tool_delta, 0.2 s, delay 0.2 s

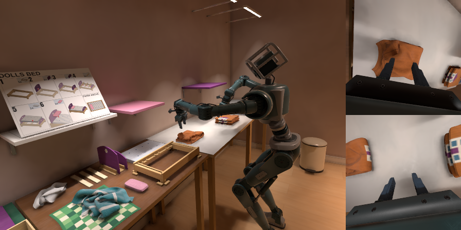R 375 436 1598, -34 93 17, 60 7 79, 46. L 46 456 1453, 10 91 40, 56 -39 73, 46. Base. Camera 1362, -2 25 97, 100 7 0

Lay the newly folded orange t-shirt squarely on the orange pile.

R526413536503515501500 L516552523523503504500 B500500500
